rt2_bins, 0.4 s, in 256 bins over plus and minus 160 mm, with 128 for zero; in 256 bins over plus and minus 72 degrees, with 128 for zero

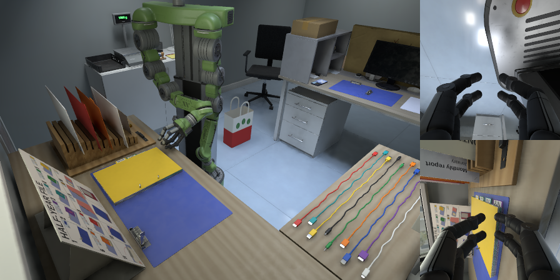R 465 191 907, 83 -36 -42, -43 5 -90, 15, tips 18 -15 146, 18 16 146, -18 15 147, -18 -15 146. L 42 226 404, -33 10 -94, -26 -97 -2, 29, tips 18 23 146, 18 -22 147, -18 -22 147, -18 22 147. Base. Camera 1228 860 1576, -73 -41 -55, -49 87 1

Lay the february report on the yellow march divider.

0 155 114 163 120 117 136 224 128 128 128 128 128 128 128 128 128 128 128 128 128 128 128 128 128 128 196 128 128 128 128 128 128 128 128 128 128 128 128 128 128 128
